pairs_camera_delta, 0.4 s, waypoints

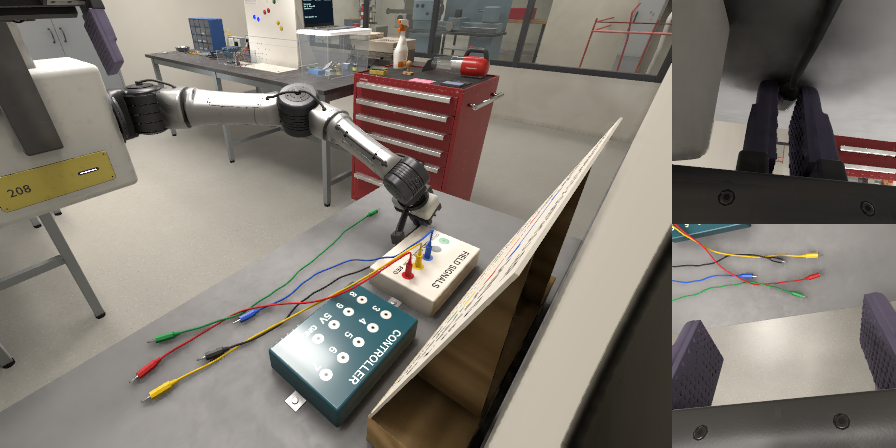R -271 -153 326, 32 91 26, -67 41 -62, 94. L 215 -13 851, 40 46 80, -72 -38 58, 12. Camera 481, 0 -83 -55

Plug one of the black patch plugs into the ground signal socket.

R: position x=+0 y=+0 z=+0 | L: position x=+0 y=-9 z=-6 rotation rx=-0.6 ry=-0.9 rz=+0.0 grip=-12
